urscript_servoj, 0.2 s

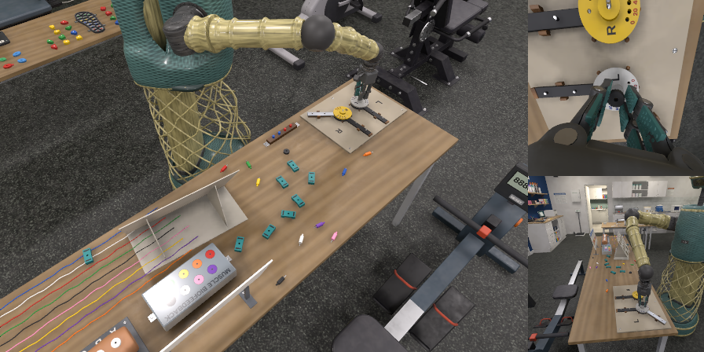R joints 105 11 49 82 -67 -57 -152, 815 35 76, 0 0 -100, -51 86 0, 24. Torso joints 687. Base. Camera 605 -1424 1232, -11 60 -79, 98 19 0
servoj([1.8251, 0.1935, 0.8597, 1.4328, -1.1651, -0.9866, -2.6565])
rq_move(200)
set_torso([0.687])
set_base([0.000, 0.000, 0.0000])

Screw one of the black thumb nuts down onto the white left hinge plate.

servoj([1.8171, 0.1898, 0.8550, 1.4284, -1.1685, -0.9782, -2.6557])
rq_move(255)
